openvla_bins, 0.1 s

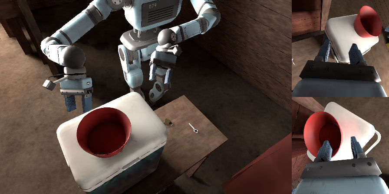R -235 37 642, 4 98 20, -95 -2 30, 55. L 56 -74 740, -18 98 -9, -96 -20 -22, 55. Camera 1089, 4 -63 -78

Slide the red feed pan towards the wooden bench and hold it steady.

128 128 128 128 128 128 149 127 129 128 128 128 128 149
